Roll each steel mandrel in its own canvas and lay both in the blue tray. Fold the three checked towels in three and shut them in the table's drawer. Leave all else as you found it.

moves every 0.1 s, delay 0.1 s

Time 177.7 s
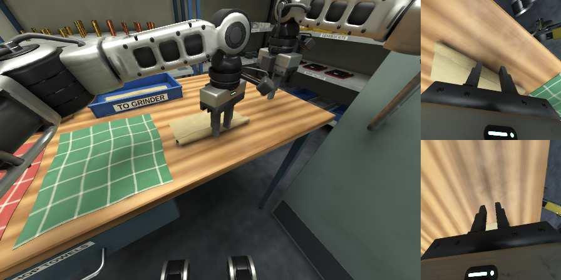C542 R548553361500600500545500411021e583505298 L508562326500600500433500425038e441519302 E497543

L497501505
L497501506
L497501506
L496501506
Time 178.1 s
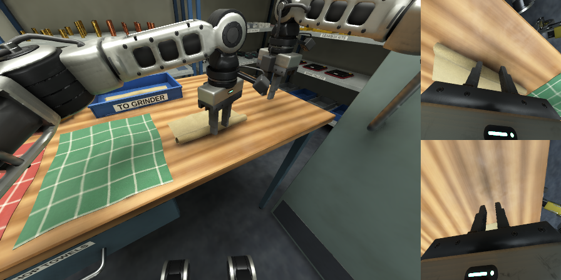C542 R548553361500600500545500411021e583505298 L507562328500600500433500425038e441520302 E497543

L496501507
L496501507
L497501507
L496501507
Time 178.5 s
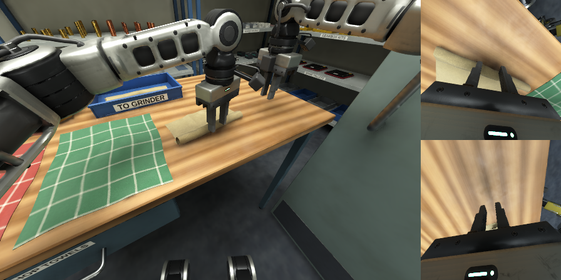C542 R548553361500600500545500411021e583505299 L505562331500600500433500425038e440520302 E497543

L496502507500500500500
L496503507
L496503507
L496503507
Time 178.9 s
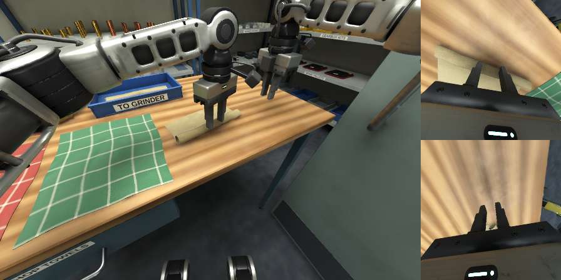C542 R548553361500600500545500411021e583505299 L504561334500600500433500425038e440520302 E497543

L497504507
L497504507
L497504506
L497504507
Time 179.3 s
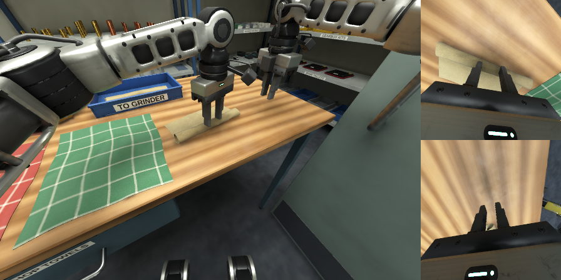C542 R548553361500600500545500411021e583505299 L502561337500600500434500425039e440520302 E497543

L497503507
L497504507
L497504507
L498504507
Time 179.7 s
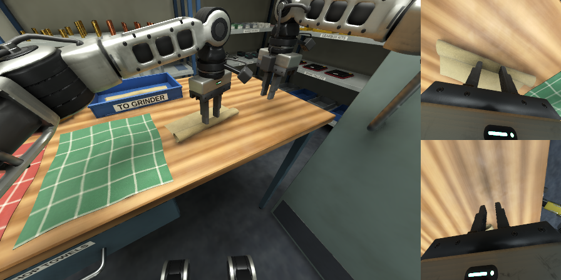C542 R548553361500600500545500411021e583505299 L501561339500600500433500425038e440520302 E497543

L498503507
L498503507
L497503506
L498504504
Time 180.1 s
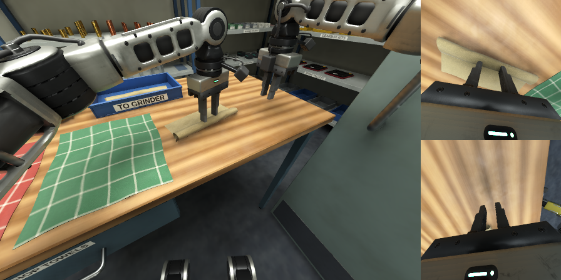C542 R548553361500600500545500411021e583505299 L499561342500600500433500425038e441520302 E497543

hold
L501503500
hold
hold
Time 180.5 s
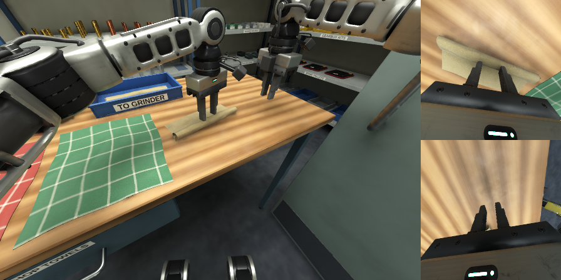C542 R548553361500600500545500411021e583505299 L498561343500600500434500425038e441520302 E497543

hold
L501501499
L501500499
L502499500
hold
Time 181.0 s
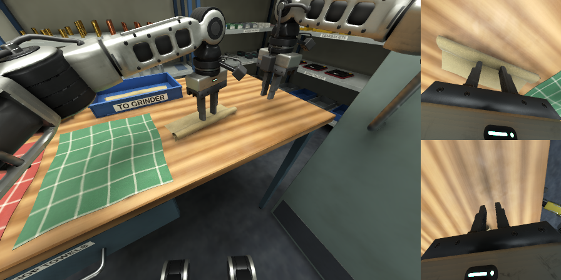C542 R548553361500600500545500411021e583505298 L498561343500600500434500425038e441520302 E497543

L501498500e500495499
L500495500
L500493500
L500493499
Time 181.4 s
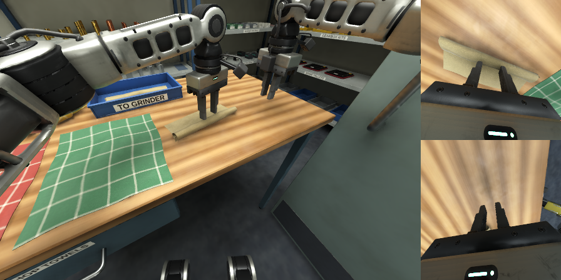C542 R548553361500600500545500411021e583505298 L499560343500600500434500425038e441518302 E497543

L500494500
L500496500
hold
hold
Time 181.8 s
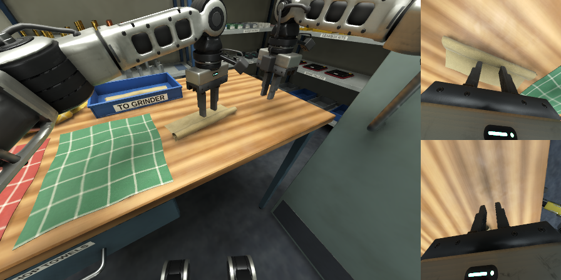C542 R548553361500600500545500411021e583505298 L499558343500600500433500425038e442517302 E497543

hold
L501500498500498500500
L503501496500495500500
L505501494500493500500
L506501493500492500500
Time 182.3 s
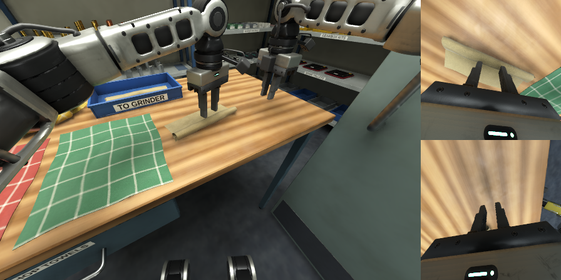C542 R548553361500600500545500411021e583505298 L500558342500600500437500422038e442517302 E497543

L506502494500492500500
L505502495500494500500
L503503496
L501504498
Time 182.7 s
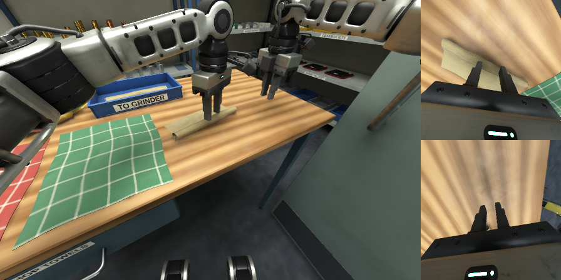C542 R548553361500600500545500411021e583505298 L502558339500600500445500416038e442518302 E497543

L500505499
L501505499
L501504499
L500503500
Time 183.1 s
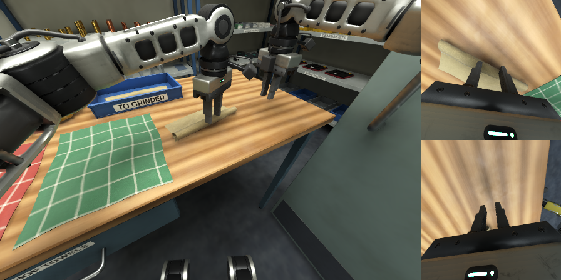C542 R548553361500600500545500411021e583505298 L502561339500600500445500416038e442519302 E497543

hold
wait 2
L500501500
L500502500
L500503500
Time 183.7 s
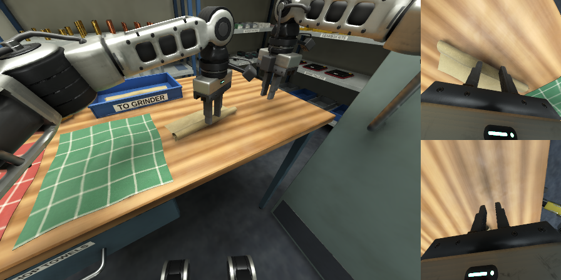C542 R548553361500600500545500411021e583505298 L502561339500600500445500416038e442519302 E497543

L500503500
L500503500
L500504500
L499504501
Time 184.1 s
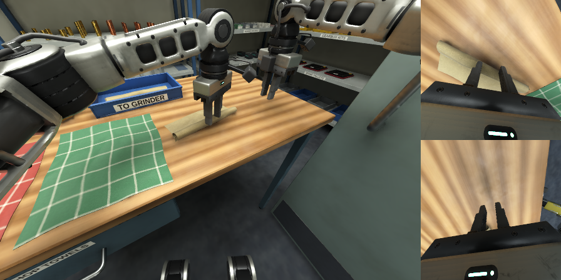C542 R548553361500600500545500411021e583505299 L502562339500600501445501416038e442520302 E497543

L497504503
L496504505
L496505505
L495505506
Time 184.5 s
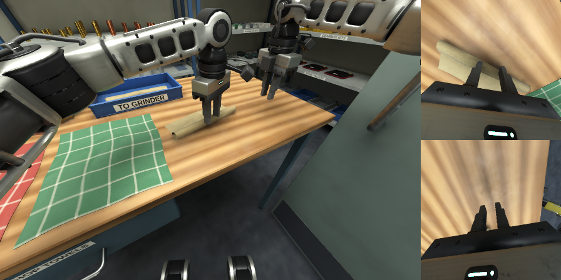C542 R548553361500600500545500411021e583505299 L501562341500600501445501417038e441520302 E497543

L494505507
L495505506
L496505505
L495505505
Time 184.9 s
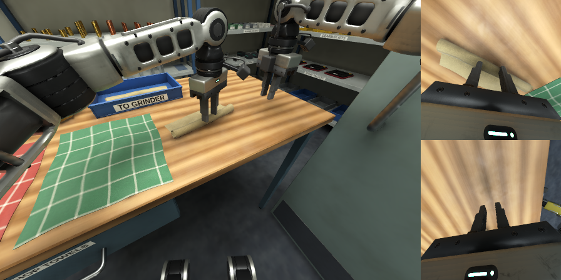C542 R548553361500600500545500411021e583505299 L500561343500600501445501417038e441520302 E497543

L495505506
L496505506
L496505506
L495505506
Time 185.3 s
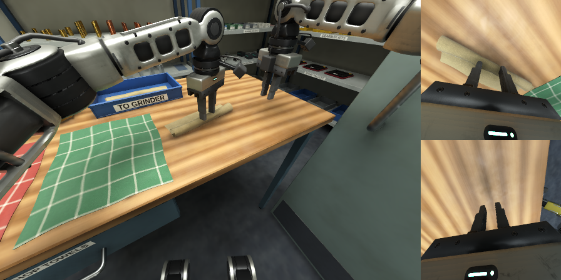C542 R548553361500600500545500411021e583505299 L498561345500600500445500416038e441520302 E497543

L495505506
L496506506
L496505506
L496505506
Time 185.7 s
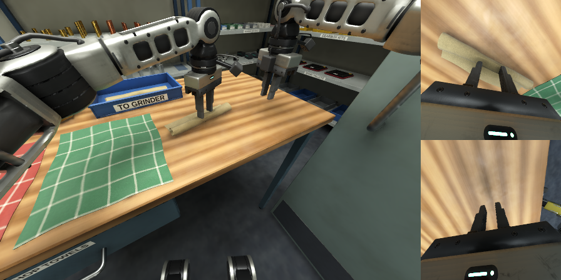C542 R548553361500600500545500411021e583505299 L496561347500600500445500416038e441520303 E497543

L496505506
L496504506
L496504506
L497504505
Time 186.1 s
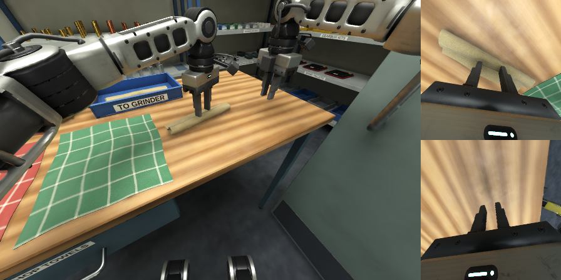C542 R548553361500600500545500411021e583505299 L494561350500600500445500416039e441520302 E497543

hold
L500504501
hold
hold
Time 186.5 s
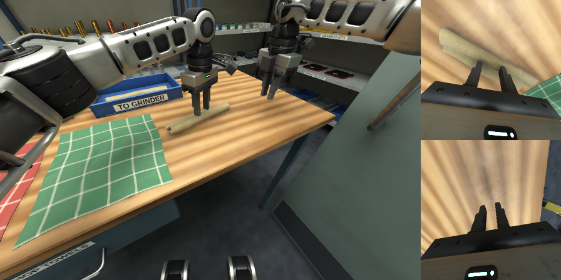C542 R548553361500600500545500411021e583505299 L493561350500600500445500416038e441520302 E497543

hold
L500503500
L500502500
L501501500
L501500500
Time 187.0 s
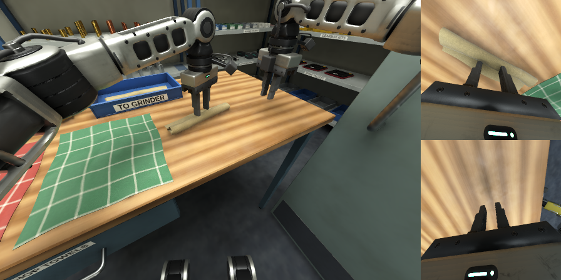C542 R548553361500600500545500411021e583505298 L493561350500600500445500416038e441520302 E497543

L501499500
L500498500
L500496500
L500494500
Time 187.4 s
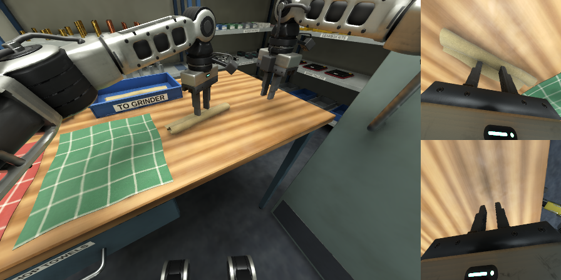C542 R548553361500600500545500411021e583505298 L493561350500600500445500416038e441520302 E497543

L500493500
L500493500
hold
hold
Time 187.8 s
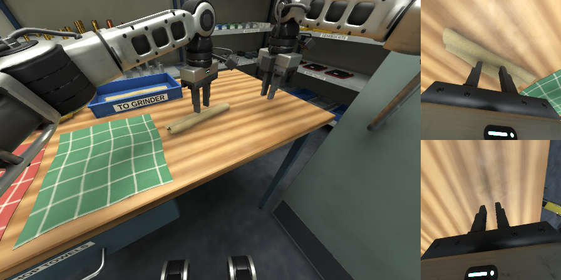C542 R548553361500600500545500411021e583505298 L493558350500600500445500416038e442518302 E497543

L500500500
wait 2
L503500497500499500500
L505500493500498500500
L508501489500498500500
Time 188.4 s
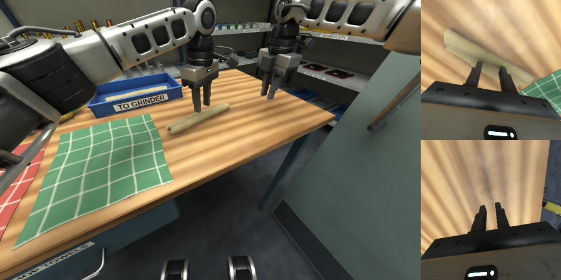C542 R548553361500600500545500411021e583505298 L494558349500600500446500416038e442518302 E497543

L510501487500497500500
L510500488
L507500490500498500500
L504503493
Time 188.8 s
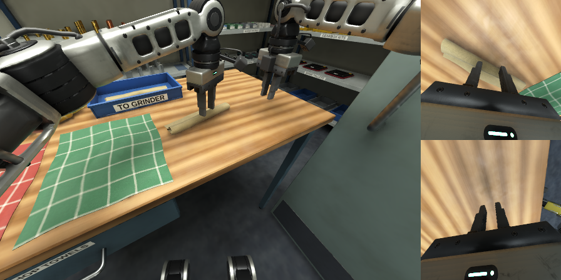C542 R548553361500600500545500411021e583505298 L498558344500600500449500414038e442518302 E497543

L502505496
L502507498
L501508498
L501508498
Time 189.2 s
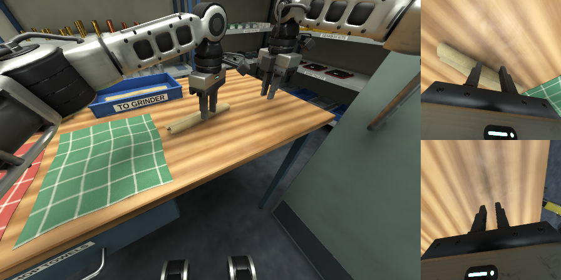C542 R548553361500600500545500411021e583505298 L499560343500600500450500414038e441519302 E497543

L500506500
L498503503
L496500505
L496499505
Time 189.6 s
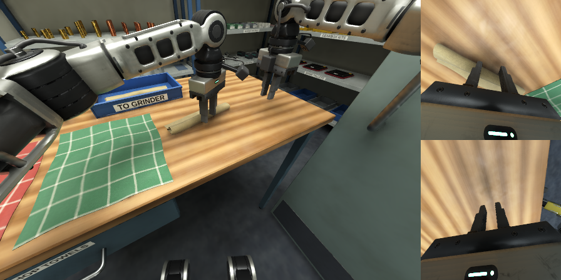C542 R548553361500600500545500411021e583505298 L499562343500600500449500414038e441521302 E497543

L496499506
L495500506
L495501506
L495502505
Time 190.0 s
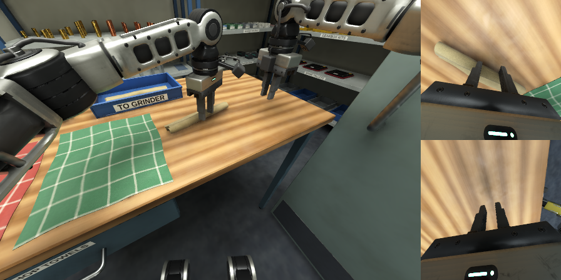C542 R548553361500600500545500411021e583505299 L497562346500600500449500414038e441521302 E497543

L495502505
L495502506
L495503506
L495503506
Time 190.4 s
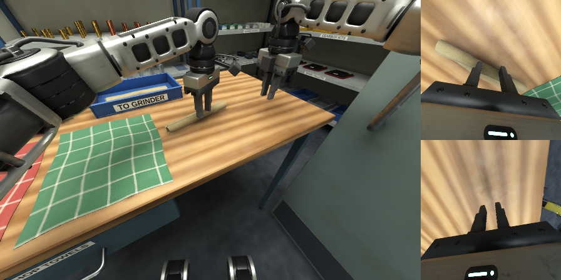C542 R548553361500600500545500411021e583505299 L495561348500600501449501414038e440521303 E497543

L495504506
L495504506
L495503506
L495503506
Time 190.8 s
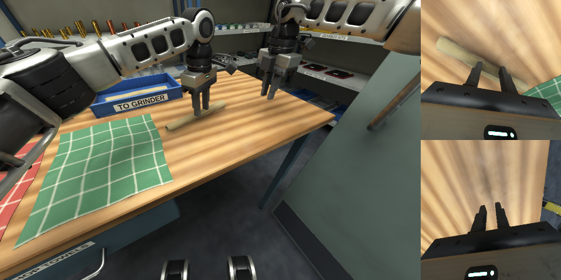C542 R548553361500600500545500411021e583505299 L493561350500600501449501414038e440521303 E497543

L494504506
L494504506
L494504507
L495504506
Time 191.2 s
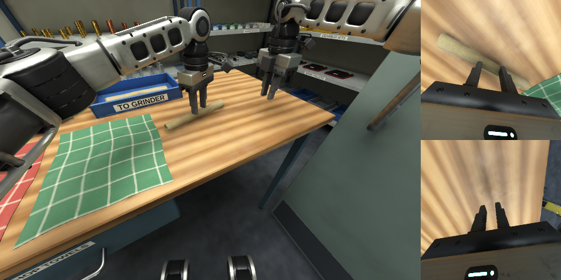C542 R548553361500600500545500411021e583505299 L490561353500600501449501414038e441520302 E497543

L496504506
L496504506
L495504506
L495504506
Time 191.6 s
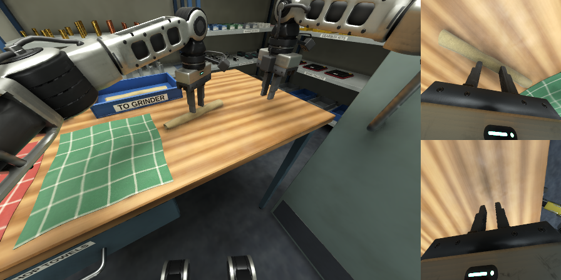C542 R548553361500600500545500411021e583505299 L489561355500600500449500414039e441520303 E497543

L496504506
L496504506
L497503505
L498503504
